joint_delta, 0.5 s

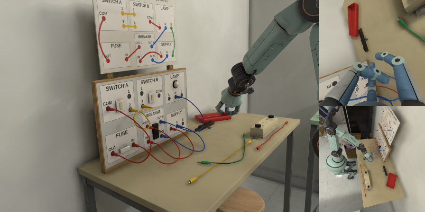R joints 19 -9 129 109 -15 108, 431 -217 145, 53 -48 -70, -29 67 -68, 26, tips 0 28 102, 16 9 147, -15 9 147. Torso joints 92. Base. Camera -84 804 425, 65 -73 -21, -75 -66 -6

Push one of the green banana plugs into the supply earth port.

R453607535404293748499t500500499i500500500m500500500 B500500500
